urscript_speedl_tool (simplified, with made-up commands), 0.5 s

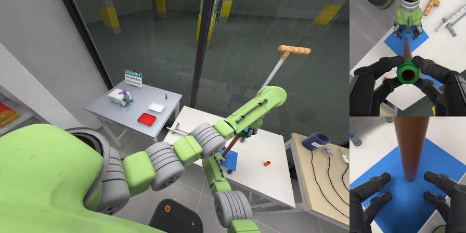R 338 841 356, 63 74 24, 35 1 -94, 51, tips 19 -34 147, 18 33 147, -18 34 146, -18 -35 147. L 368 539 362, 0 100 2, -37 -2 93, 12, tips 19 14 146, 18 -14 146, -18 -12 145, -18 13 146. Base. Camera 1662, 0 75 66, 100 0 0

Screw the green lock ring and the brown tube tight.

right: speedl(in_tool([-0.002, 0.001, 0.002, 0.00, 0.00, 0.00]), a=5)
right: rq_move(150)
right: set_thumb([0.000, 0.000, 0.000])
right: set_index([0.000, 0.000, 0.000])
right: set_middle([0.000, -0.001, 0.003])
right: set_ring([0.000, 0.002, 0.002])
left: speedl(in_tool([0.000, 0.001, 0.000, 0.01, -0.01, 0.61]), a=5)
left: rq_move(255)
left: set_thumb([0.000, 0.000, 0.000])
left: set_index([0.000, 0.000, 0.000])
left: set_middle([0.000, 0.000, 0.000])
left: set_ring([0.000, 0.000, 0.000])
set_base([0.000, 0.000, 0.000])
